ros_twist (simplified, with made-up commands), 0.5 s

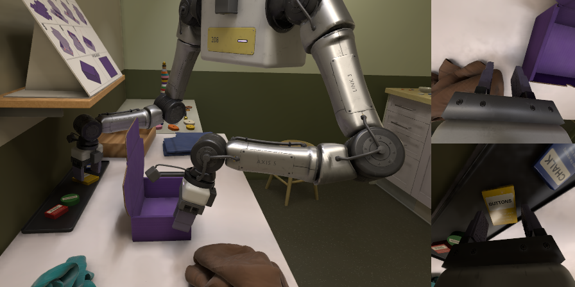R 431 -339 38, 6 -14 -99, -89 -45 1, 64. L 378 199 112, 29 -18 -94, -55 -84 -1, 36. Base. Camera 703 710 507, -60 -73 -33, -78 62 4

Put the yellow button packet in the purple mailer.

right_twist: {linear: {x: 0.002, y: -0.005, z: -0.027}, angular: {x: 0.01, y: -0.02, z: 0.00}}
right_gripper: {position: 0.064}
left_twist: {linear: {x: 0.000, y: 0.000, z: 0.000}, angular: {x: 0.00, y: 0.00, z: 0.00}}
left_gripper: {position: 0.036}
cmd_vel: {linear: {x: 0.000, y: 0.000}, angular: {z: 0.000}}
